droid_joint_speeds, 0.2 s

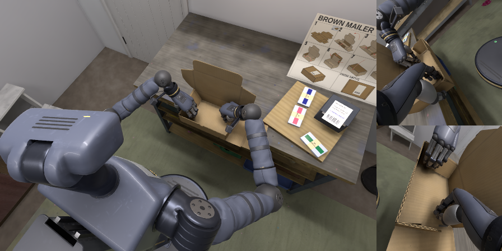R joints 37 32 -41 94 68 -71 -35, 527 -114 817, 2 0 -100, 33 95 0, 0, tips 10 41 123, 20 44 123, 4 53 125, -13 51 121, -28 52 109. L joints 33 23 -34 102 65 -94 -48, 459 80 838, 2 8 -100, 7 99 8, 40, tips 15 -28 124, 20 -78 125, 4 -87 126, -13 -90 121, -27 -82 109. Torso joints 670. Base. Camera 94 -258 1722, 32 29 -90, 49 -86 -11

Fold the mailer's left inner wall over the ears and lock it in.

[0.00, 0.00, 0.00, 0.00, 0.00, 0.00, 0.00, 1.00, 0.000, 0.000, 0.000, 0.000, 0.000, 0.000, 0.000, 0.000, 0.000, 0.000, 0.000, 0.000, 0.000, 0.000, 0.000, 0.00, 0.00, 0.00, 0.00, 0.00, 0.00, 0.00, 0.60, 0.000, 0.000, 0.000, 0.000, 0.000, 0.000, 0.000, 0.000, 0.000, 0.000, 0.000, 0.000, 0.000, 0.000, 0.000, 0.000, 0.000, 0.000, 0.00]
